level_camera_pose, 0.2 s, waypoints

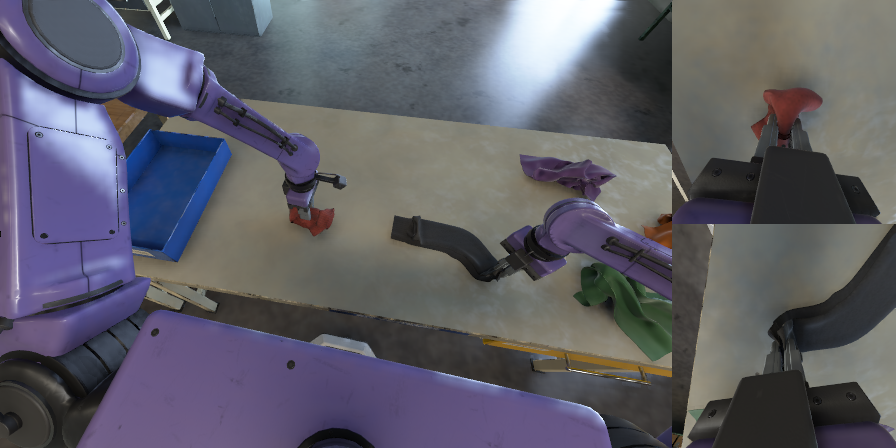R 397 579 208, 0 100 -1, -45 1 89, 8. L -79 586 374, -1 100 0, 25 0 97, 20. Base. Head 12 60. Camera 1466, 0 87 50, 100 0 0
R599645302500600499455501589008 L480647344499600500525500597020 B500500500 E500500

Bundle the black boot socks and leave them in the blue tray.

R593643313501600498451502587006 L477640345500600500526500597012 B499500500 E498497
